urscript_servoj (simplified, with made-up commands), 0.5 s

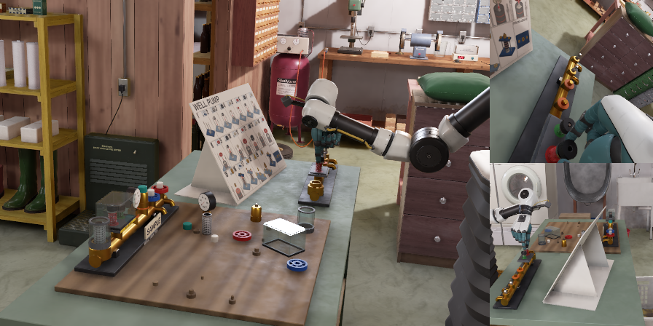R joints 34 8 74 -32 -109 83, 502 -400 1003, 0 1 -100, -15 -99 -1, 11, tips 13 29 124, 16 65 126, 7 45 63, -10 43 56, -22 42 51. Torso joints 446. Base. Camera 418 1358 1482, 16 -95 -28, -98 -18 4
servoj([0.6005, 0.1447, 1.2969, -0.5544, -1.8968, 1.4523])
rq_move(225)
set_thumb([0.013, 0.029, 0.124])
set_index([0.016, 0.065, 0.126])
set_middle([0.007, 0.045, 0.063])
set_ring([-0.010, 0.043, 0.056])
set_little([-0.022, 0.042, 0.051])
set_torso([0.446])
set_base([0.000, 0.000, 0.0000])

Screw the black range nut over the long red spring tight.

servoj([0.3164, 0.3566, 1.7479, -0.0301, -1.5415, 0.6304])
rq_move(210)
set_thumb([0.015, 0.025, 0.124])
set_index([0.015, 0.069, 0.125])
set_middle([0.006, 0.044, 0.070])
set_ring([-0.010, 0.040, 0.062])
set_little([-0.021, 0.039, 0.057])
